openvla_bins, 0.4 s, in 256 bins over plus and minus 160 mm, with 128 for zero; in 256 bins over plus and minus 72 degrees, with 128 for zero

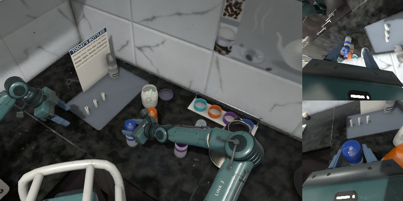R -91 113 1043, -70 -4 72, 57 -64 52, 58. L -327 56 935, 52 47 71, -18 -75 63, 66. Base. Camera 998, -2 -64 -77

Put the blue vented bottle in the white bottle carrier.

128 128 128 128 128 128 99 128 128 128 128 128 128 152 128 128 128
